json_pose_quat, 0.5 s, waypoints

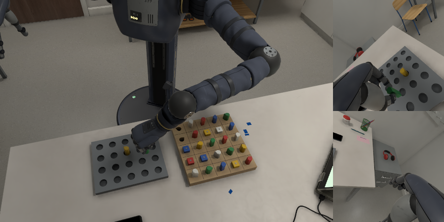R 475 -294 1062, 0 0 -100, 100 0 0, 96, tips 15 -12 123, 21 106 124, 4 106 125, -13 107 122, -28 104 102. L 577 170 848, 1 0 -100, -47 88 0, 4, tips 15 -34 124, 15 -60 126, 7 -44 63, -10 -42 56, -22 -41 52. Camera 944 346 1526, -60 -18 -78, -30 96 1
{"right": {"position": [0.475, -0.294, 1.062], "rotation": [0.001, -0.707, -0.707, 0.000], "gripper": 0.096, "thumb": [0.015, -0.012, 0.123], "index": [0.021, 0.106, 0.124], "middle": [0.004, 0.106, 0.125], "ring": [-0.013, 0.107, 0.122], "little": [-0.028, 0.104, 0.102]}, "left": {"position": [0.577, 0.170, 0.848], "rotation": [0.006, -0.242, 0.970, 0.000], "gripper": 0.004, "thumb": [0.015, -0.034, 0.124], "index": [0.015, -0.060, 0.126], "middle": [0.007, -0.044, 0.063], "ring": [-0.010, -0.042, 0.056], "little": [-0.022, -0.041, 0.052]}}

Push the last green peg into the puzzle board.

{"right": {"position": [0.475, -0.295, 1.062]}, "left": {"position": [0.489, 0.246, 0.844], "rotation": [0.002, -0.165, 0.986, -0.002], "gripper": 0.000, "thumb": [0.016, -0.049, 0.119], "index": [0.018, -0.045, 0.121], "middle": [0.007, -0.045, 0.062], "ring": [-0.010, -0.044, 0.055], "little": [-0.022, -0.042, 0.051]}}
